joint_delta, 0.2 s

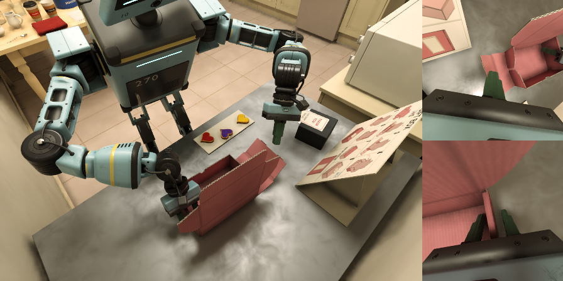R joints 111 33 -98 95 50 -67 69, 638 -154 825, 55 -1 -84, 5 -100 5, 39. L joints 102 51 -65 105 77 -70 28, 587 199 940, 40 -38 -84, -44 -88 19, 0. Torso joints 376. Base. Camera 912 -233 1555, -55 32 -77, 53 85 -3

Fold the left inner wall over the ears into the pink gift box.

R491509504503497524499496 L462544521536443547650502 B500500500
